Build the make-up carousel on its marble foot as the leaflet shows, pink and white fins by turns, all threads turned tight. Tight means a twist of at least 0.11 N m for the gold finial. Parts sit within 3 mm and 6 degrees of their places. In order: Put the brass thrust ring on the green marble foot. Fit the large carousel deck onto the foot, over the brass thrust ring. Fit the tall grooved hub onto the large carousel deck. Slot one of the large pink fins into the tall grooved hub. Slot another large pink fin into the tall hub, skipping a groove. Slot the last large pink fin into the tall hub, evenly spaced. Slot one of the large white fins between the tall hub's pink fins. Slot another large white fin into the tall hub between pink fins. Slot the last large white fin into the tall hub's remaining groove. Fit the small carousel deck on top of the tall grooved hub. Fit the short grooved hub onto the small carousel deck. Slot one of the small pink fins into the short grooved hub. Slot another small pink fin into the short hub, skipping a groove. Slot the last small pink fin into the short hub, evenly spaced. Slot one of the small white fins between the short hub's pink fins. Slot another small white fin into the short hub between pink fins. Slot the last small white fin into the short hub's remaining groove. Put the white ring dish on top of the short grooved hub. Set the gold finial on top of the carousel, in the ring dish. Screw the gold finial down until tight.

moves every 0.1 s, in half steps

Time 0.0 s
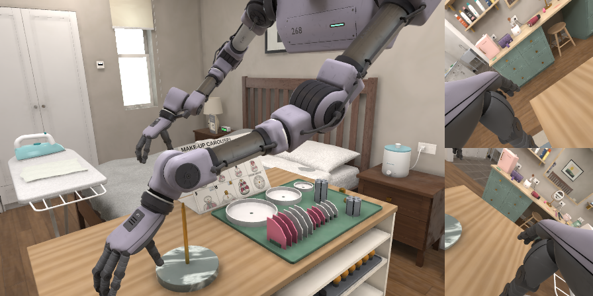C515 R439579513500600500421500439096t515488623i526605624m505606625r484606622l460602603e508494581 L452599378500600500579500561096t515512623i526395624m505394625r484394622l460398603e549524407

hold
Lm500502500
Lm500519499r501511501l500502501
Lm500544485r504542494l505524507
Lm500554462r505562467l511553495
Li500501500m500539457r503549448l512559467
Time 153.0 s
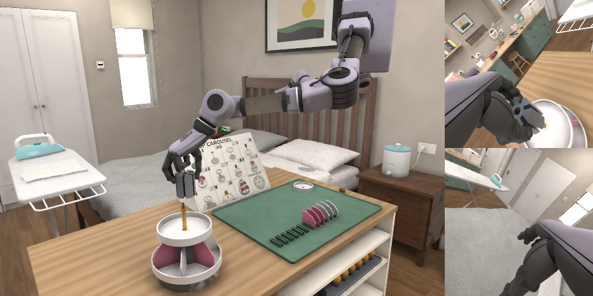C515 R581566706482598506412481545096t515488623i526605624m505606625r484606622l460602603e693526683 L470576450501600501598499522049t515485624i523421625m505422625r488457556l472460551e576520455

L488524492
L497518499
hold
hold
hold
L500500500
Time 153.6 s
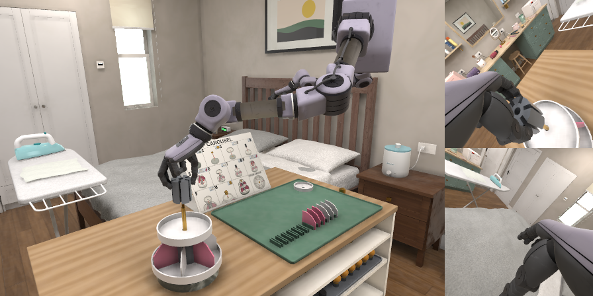C515 R581566706482598506412481545096t515488623i526605624m505606625r484606622l460602603e693526683 L468579449500600500597500522049t515485624i523421625m505422625r488457556l472460551e574524459

L500502500
L500510500498502501500
L501518502
L501522502498502501500
L501524502
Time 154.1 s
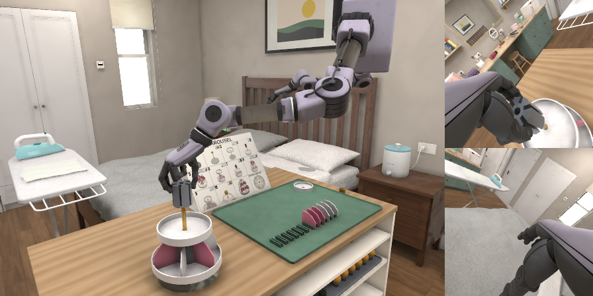C515 R581565706482598506412481545096t515488623i526605624m505606625r484606622l460602603e693526683 L468583449500600499598501521049t515485624i523421625m505422625r488457556l472460551e574526460

L500522500
L500520500
L499512498
L500504500
hold
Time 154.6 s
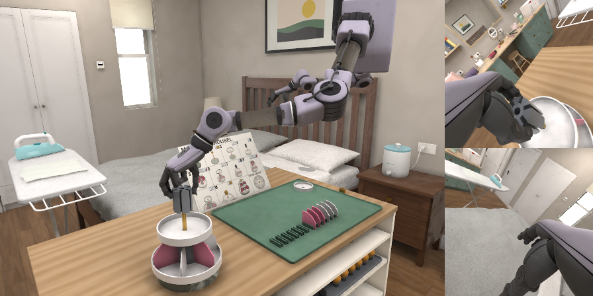C515 R581566706482598506412481545096t515488623i526605624m505606625r484606622l460602603e693526683 L468586449500600499598501521049t515485624i523421625m505422625r488457556l472460551e573528463

hold
L500526500
L499552498499500498500
L500566500
L498564501500500500500
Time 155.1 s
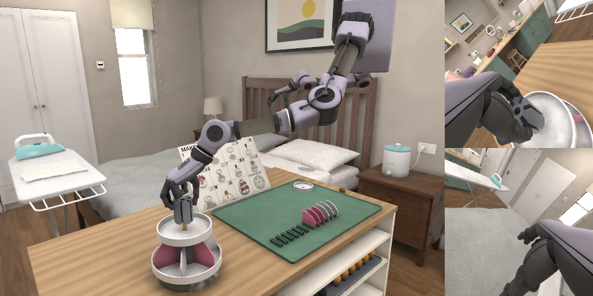C515 R581565706482598506412481545096t515488623i526605624m505606625r484606622l460602603e693526683 L468597449501600499598500521049t515486624i523422625m505422626r488457556l472460551e571532468

L500550500
L500530500
L499512498
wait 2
Lt501486498i500507499m500508498
Lt500495500i500502500m500503500
Lt500501500i500499500m500499500
hold
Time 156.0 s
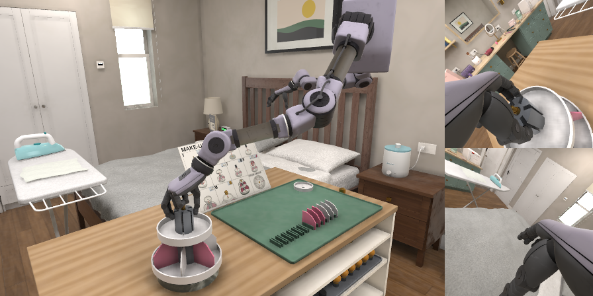C515 R581566706482598506412481545096t515488623i526605624m505606625r484606622l460602603e693526683 L468602449500600499598500521052t515487624i523420625m505421626r488457556l472460551e569535473

Li500499500m500499500
Lt500501500i500499500m500499500
Lt500503500i500497500m500497500
Lt500507500i501494500m500493500r500501503l500501502
Lt500508500i501491500m500491500r500501505l500501504
Lm500493500r500501505l500501504
Lr500501505l500501505
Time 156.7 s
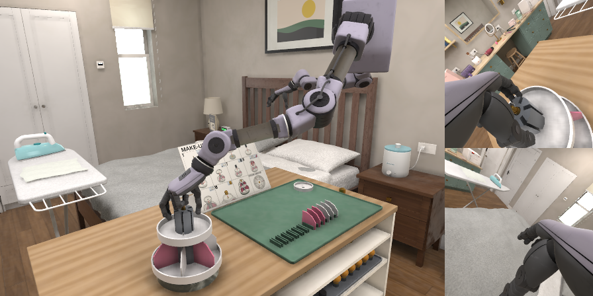C515 R581566706482598506412481545096t515488623i526605624m505606625r484606622l460602603e693526683 L468602449500600499598500521070t515496624i524411626m505411626r488458561l473461555e569535473

Lr500501504l500501504
L500496500r500501504l500501503
L500480500
L500460500r500501501l500500501
L500452500
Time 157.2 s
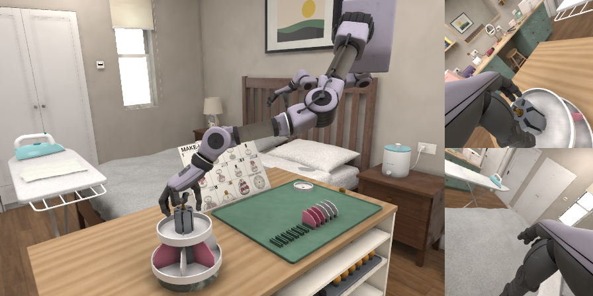C515 R581565706482598506412481545096t515488623i526605624m505606625r484606622l460602603e693526683 L468598449500600499598500521072t515497624i524410625m505410626r489460566l473462559e571534470

L500458500
L500476500
hold
hold
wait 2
L500498500
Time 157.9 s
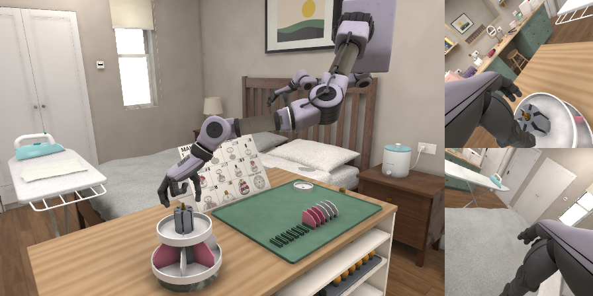C515 R581566706482598506412481545096t515488623i526605624m505606625r484606622l460602603e693526683 L468592449500600499598500521072t515497624i524410625m505410626r489460566l473462559e572531467

R500490500e500490500 L500490500e498490501
R500474500e500474500 L500474500e498474501
R500458500e502456504 L500458500e499458498
R500450500e502444508 L500450500e500454496
R500446500e501440513 L500448500e500452496
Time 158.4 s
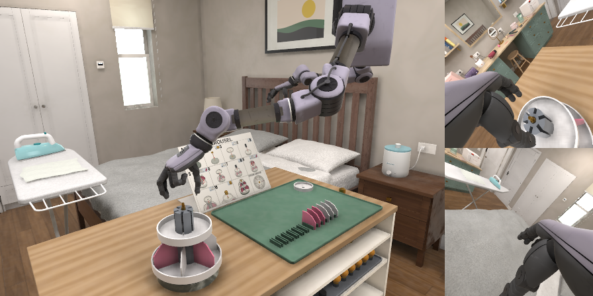C515 R581557706482598506412481544096t515488623i526605624m505606625r484606622l460602603e693517684 L468584449500600499598500521072t515497624i524410625m505410626r489460566l473462559e572524466

R500456500e502454504 L500456500e499456498
R500470500e499476487 L502470499e496462506
Re498494486 L502486499
R500498500
hold
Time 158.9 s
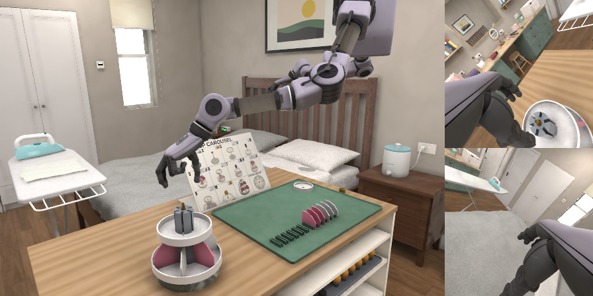C515 R581551706482598506412481545096t515488623i526605624m505606625r484606622l460602603e693511683 L468578449500600499598500521072t515497624i524410625m505410626r489460566l473462559e572517467

hold
hold
L520500511t500498500i500502500m500502500
L547502525500498500500t500495500i500505500m500505500
L579512539500496500500t500491500i499508500m500509500
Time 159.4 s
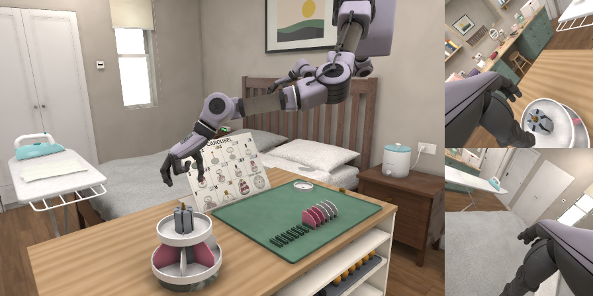C515 R580551706482598506412481544096t515488623i526605624m505606625r484606622l460602603e693511683 L473578451500600498598500522068t515495624i524412625m505412626r489460566l473462559e577516462

L598520550502492499500t500490500i499510500m500510500
L609528556502490499500t500489500i499511500m500511500
L612534559502488499500t500490500i499511500m500511500
L615538560502486499500t500490500i499510500m500511500
L615538560504486498500t500490500i499510500m500511500
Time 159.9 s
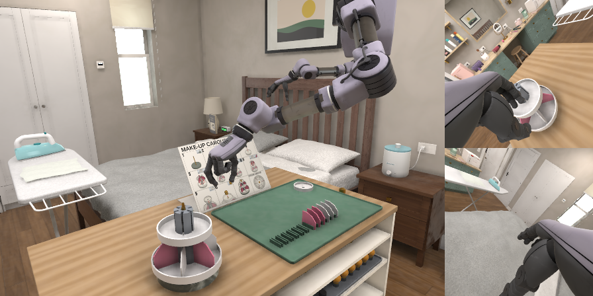C515 R581551706482598506412481545096t515488623i526605624m505606625r484606622l460602603e693511683 L500585465500600498595500531035t515479625i523429626m505429626r489460566l473462559e599512451

L615540560502486499500t500490500i499508500m500506500
L612542559502484499500t500491500i499506500m500506500
L615546560502482499500t500496500i500505500
L612546559502484499500t500500499i500502499m500502499
L610548558502484499500t501495498i500504499m500504498
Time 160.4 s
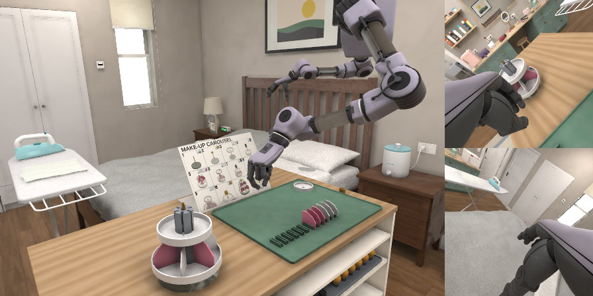C515 R581551706482598506412481545096t515488623i526605624m505606625r484606622l460602603e693511683 L530596480500600499590500544015t515469624i522439625m505439626r489460566l473462559e625522461

L610550558502484499500t500498500i500501500m500501500
L609554556501486497500
L606558555500486500500t500501501
L603562552500488500500
L598566552502488499500
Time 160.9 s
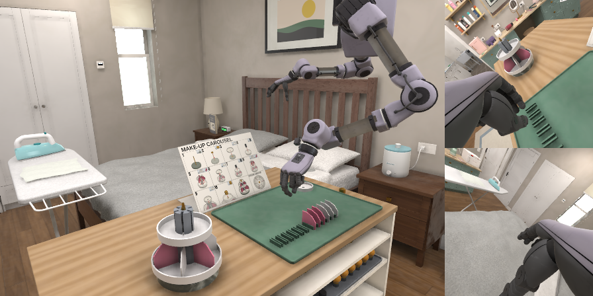C515 R581551706482598506412481545096t515488623i526605624m505606625r484606622l460602603e693511683 L558610495500600499583500556012t515467624i522440625m505440626r489460566l473462559e651531487

L589570545502490499500
L569570536502492499500
L546562523
L524548513
L509526505
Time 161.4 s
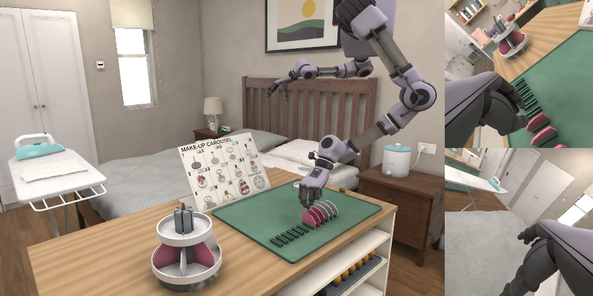C515 R581551706482598506412481545096t515488623i526605624m505606625r484606622l460602603e693511683 L574627503501600500580499560012t515467624i522440625m505440626r489460566l473462559e658532501

hold
hold
L499500498
L499502498
L500516500499500503500
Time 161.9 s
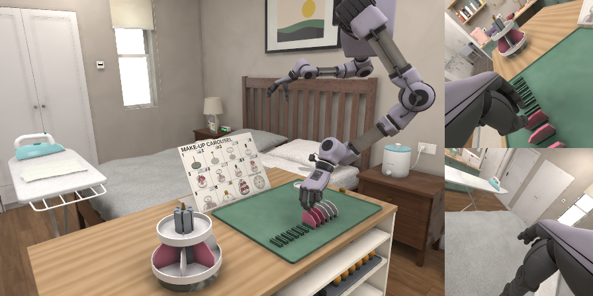C515 R581551706482598506412481545096t515488623i526605624m505606625r484606622l460602603e693511683 L574628503501600500580499560012t515467624i522440625m505440626r489460566l473462559e658532501

L500532500
L500540500
L498538501
L500532500
L500524500
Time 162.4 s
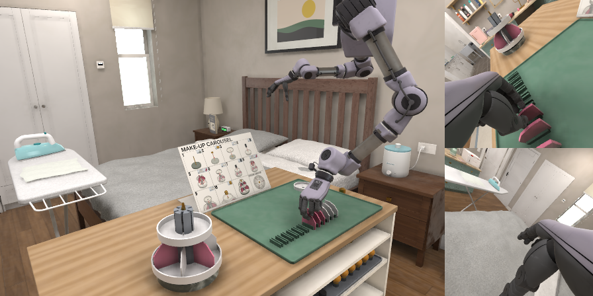C515 R581551706482598506412481545096t515488623i526605624m505606625r484606622l460602603e693511683 L574638504500600500580500560012t515467624i522440625m505440626r489460566l473462559e653535502

L500512500
hold
L500500500
hold
Lt500498500i500502500m500502500
Lt500495500i500505500m500506500
Lt500495500
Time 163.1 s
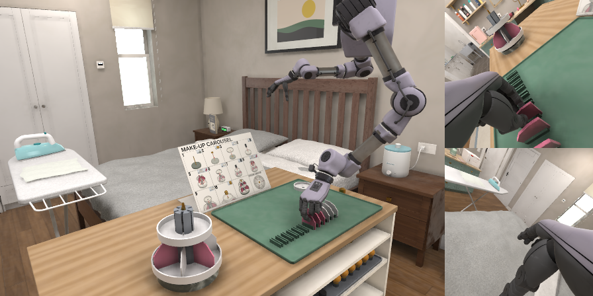C515 R581551706482598506412481545096t515488623i526605624m505606625r484606622l460602603e693511683 L574639503500600500580500560006t515464624i521443626m505443626r489460566l473462559e652536502

Lt500495500i499506500m500506500
L501500502t500495500i499505500m500505500
L503500501t500497499i500502499m500502499
L503498501498500501500t501490496i500503498m500504497r500500498l500500499
L503478501494506507500t502483493i500506496m500507495r500500497l500500497
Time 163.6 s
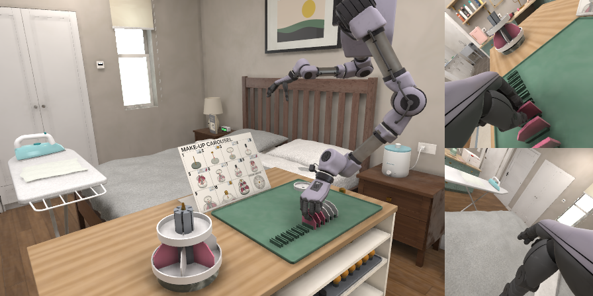C515 R581551706482598506412481545096t515488623i526605624m505606625r484606622l460602603e693511683 L575638504499600499580501560000t515461624i521446625m505446626r489460565l473462559e652536503

L498456501492512510500t502483493i499508497r500500497
L490440492493510510500m500508496r500500497l500500498
L469436481t502485494i499509497r500500497l500500498
L444430464500496500500r500500497l500500498
L422426450500492500500r500499497l500500498
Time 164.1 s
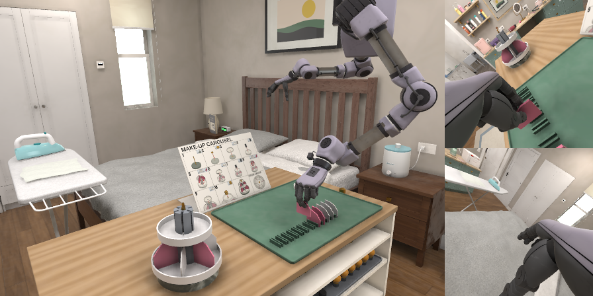C515 R581551706482598506412481544096t515488623i526605624m505606625r484606622l460602603e693511683 L566621498494600496582507557000t515460624i521446625m505447625r489460560l473462555e656531497

L407430441500490500500
L401436437498488501500r500499498l500499498
L398442435497486499500
L394446432499486498500
L391448431500486500500r500499499l500499498
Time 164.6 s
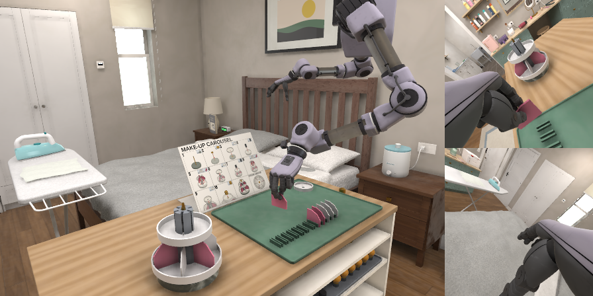C515 R581551706482598506412481544096t515488623i526605624m505606625r484606622l460602603e693511683 L540606481495600496575507566000t515460624i521446625m505447625r488459557l473461553e638532478

L391448429498484501500
L393454430497484499500
L388454428497484499500
L388456428498486501500
L391458429498486501500
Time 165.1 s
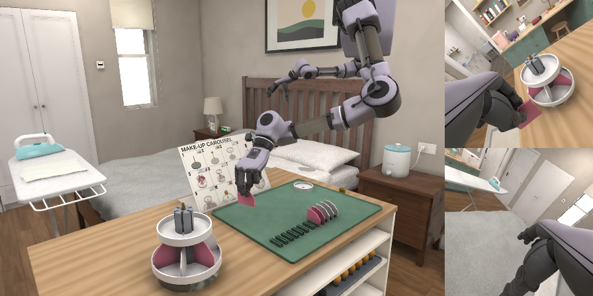C515 R581551706482598506412481545096t515488623i526605624m505606625r484606622l460602603e693511683 L512594463496600495566507575000t515460624i521446625m505447625r488458556l472460551e610527465

L391462429500486500500
L389464430500488500500
L391468429498490501500
L400476436498492501500
L422488450498494501500
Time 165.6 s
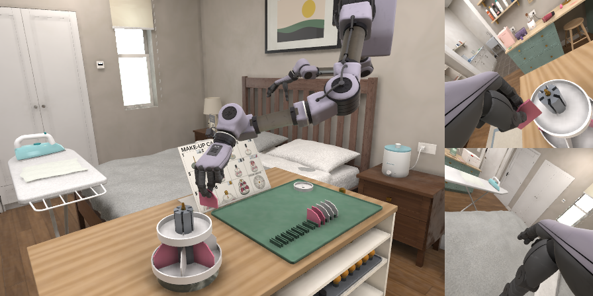C515 R581551706482598506412481545096t515488623i526605624m505606625r484606622l460602603e693511683 L484586445497600495558506581000t515460624i521446625m505447625r488458556l472460551e584525469

L446496468
L475502485
L491504495
L500504500
hold
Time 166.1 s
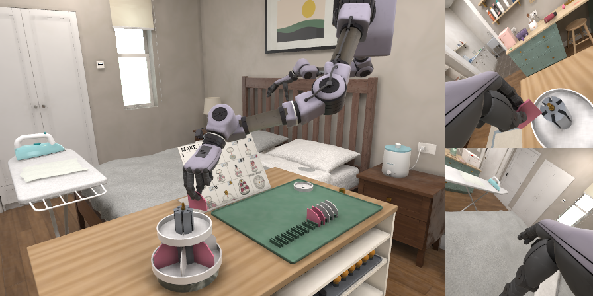C515 R581551706482598506412481545096t515488623i526605624m505606625r484606622l460602603e693511683 L479586442497600494558507582000t515460624i521446625m505447625r488458556l472460551e576525473

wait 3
L500502500
hold
hold
Li499510496r500499499l500499500
hold
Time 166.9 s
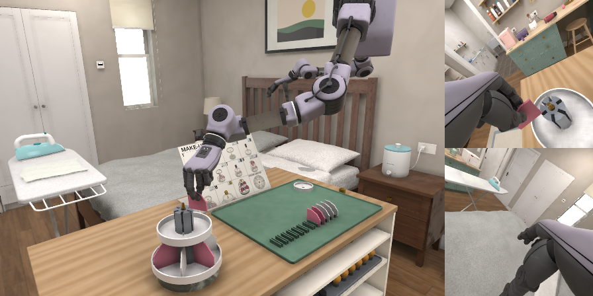C515 R581551706482598506412481545096t515488623i526605624m505606625r484606622l460602603e693511683 L479586442496600494558507581000t515460624i521446625m505447625r488457556l472460551e577525474

L499502503501502502500
L495508504501506506500
L495516504499506507500
L499520503
L498516501
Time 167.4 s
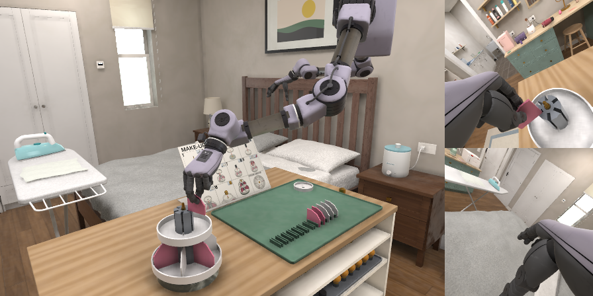C515 R581551706482598506412481545096t515488623i526605624m505606625r484606622l460602603e693511683 L479589443493600494560509580000t515460624i521446625m505447625r488457555l472460551e577527474

hold
L501506502
hold
hold
L501494502
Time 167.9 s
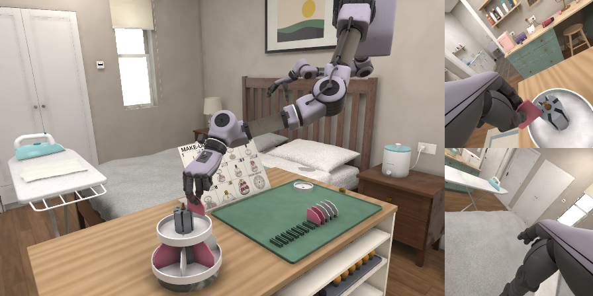C515 R581551706482598506412481545096t515488623i526605624m505606625r484606622l460602603e693511683 L478589442493600494560510580000t515460624i521446625m505447625r488457555l472460551e577527475

L501484502
L500484500
hold
hold
hold
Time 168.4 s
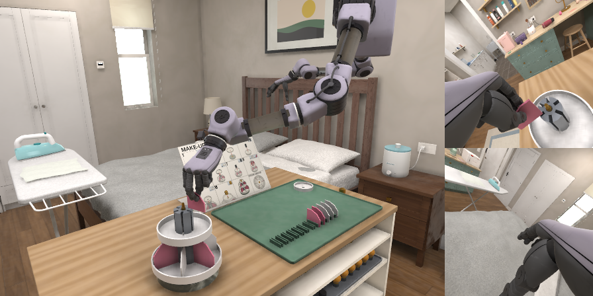C515 R581551706482598506412481545096t515488623i526605624m505606625r484606622l460602603e693511683 L478587443493600494560509580000t515460624i521446625m505447625r488457555l472460551e578526473

L500504500496498500500
L498508501494494501500
L498514501
L498516501498498501500
L502514499
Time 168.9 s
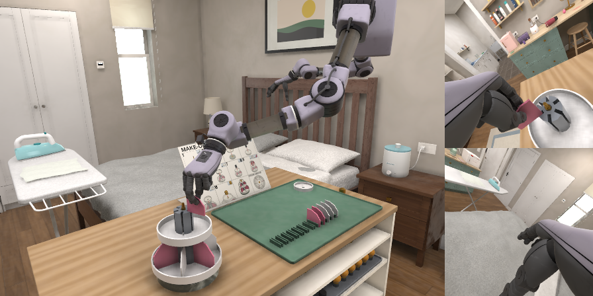C515 R581551706482598506412481545096t515488623i526605624m505606625r484606622l460602603e693511683 L478590443493599491557512581000t515460624i521446625m505447625r488457555l472460551e576528477

hold
L500500500
hold
hold
hold
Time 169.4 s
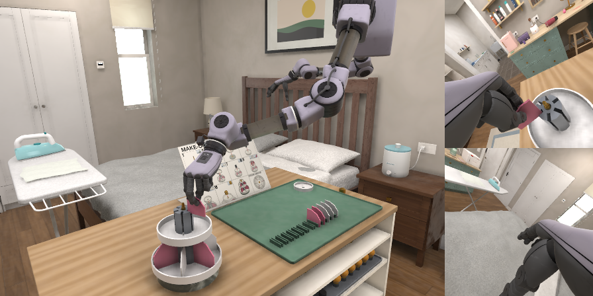C515 R581551706482598506412481545096t515488623i526605624m505606625r484606622l460602603e693511683 L478590443493599490557512581000t515460624i521446625m505447625r488457555l472460551e576528477

L499498498
hold
hold
hold
L498518501
L498540501498500501500
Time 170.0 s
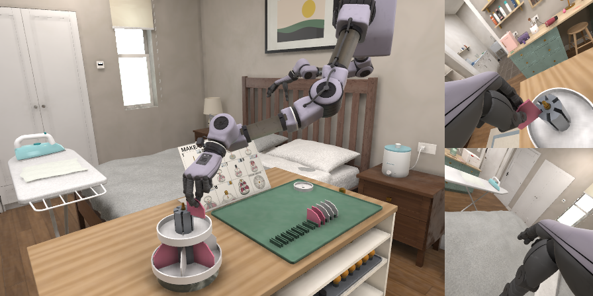C515 R581551706482598506412481545096t515488623i526605624m505606625r484606622l460602603e693511683 L478592442493599490557512581000t515460624i521446625m505447625r488457555l472460551e576528478

L497556503
L499560503498498501500
L499548503
L499532503
L500516500
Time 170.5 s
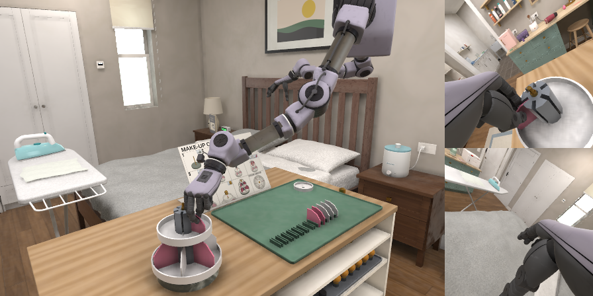C515 R581551706482598506412481545096t515488623i526605624m505606625r484606622l460602603e693511683 L478604443492599489557513581000t515460624i521446625m505447625r488457555l472460551e570530487

L500504500500500500500
hold
hold
L500502500t501489496i499508497m500506497
L500504500t500496499i500503499m500502499
Lt500501500i500499500m500499500
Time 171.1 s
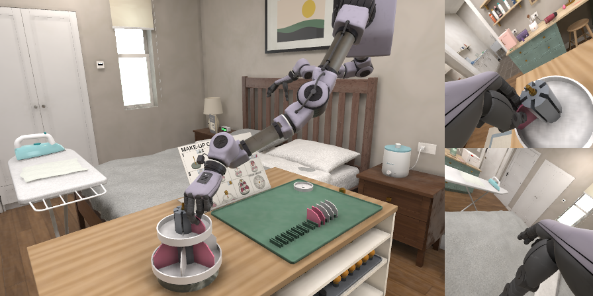C515 R581551706482598506412481545096t515488623i526605624m505606625r484606622l460602603e693511683 L478605443492599489557513581000t515461624i521446625m505446625r488457555l472460551e569530488

hold
Li500499500m500499500
L500498500t500501500i500499500m500499500
L500480500t500503500i500497500m500497500
L503460501t500504500i500496500m500496500
L518460510m500496500r500501502l500501502
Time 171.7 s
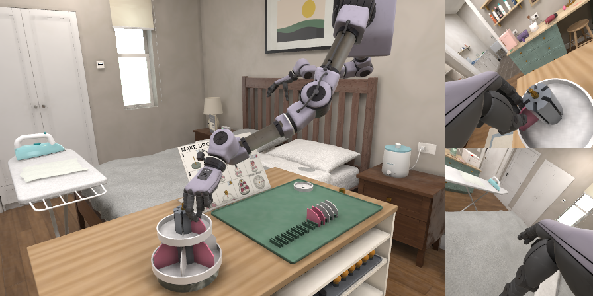C515 R581551706482598506412481545096t515488623i526605624m505606625r484606622l460602603e693511683 L478601443492599489557513581007t515465624i521442625m505442625r488457555l472460551e572530485

L539474524t500501500r500502506l501502505
L568494544502504499500i500499500r500503507l501502506
L589504556504506498500t500501500r500502506l500501505
L602514564503508497500r500501504l500501503
L605518566503508497500r500500503l500500502
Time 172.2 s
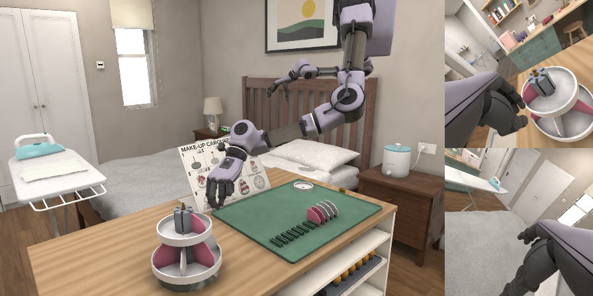C515 R581551706482598506412481545096t515488623i526605624m505606625r484606622l460602603e693511683 L496599454493599490560512579012t515467624i522440625m505440625r489460564l473462558e594533474

L606520568505510496500
L608522567505510496500l500500501
L605524566505510496500
L606524568505512498500
L609526569506512495500
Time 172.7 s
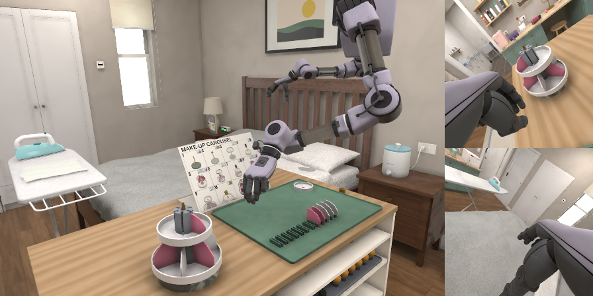C515 R581551706482598506412481545096t515488623i526605624m505606625r484606622l460602603e693511683 L524604472494600494567508574012t515467624i522440625m505440625r489460566l473462559e619534474

L609528569506512495500
L603530567505512496500
L608532567505512496500
L608534567505512496500
L603534567503510497500
